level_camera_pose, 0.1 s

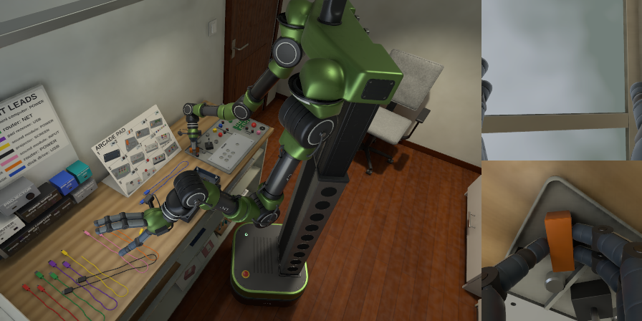R -195 1156 1202, 0 100 0, -13 0 99, 18, tips 0 -19 145, 12 17 147, -12 17 147. L -279 679 356, -88 13 -45, 11 99 5, 126, tips 0 75 145, 12 -74 147, -12 -74 147. Base. Camera 1184, 5 72 70, 100 -7 0
R451789551500600500487500599018t500500500i500500500m500500500 L430670339412513455511599505126t500500500i500500500m500500500 B500500500

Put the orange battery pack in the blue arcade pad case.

R451789551500600500487500599022t500497500i500502500m500502500
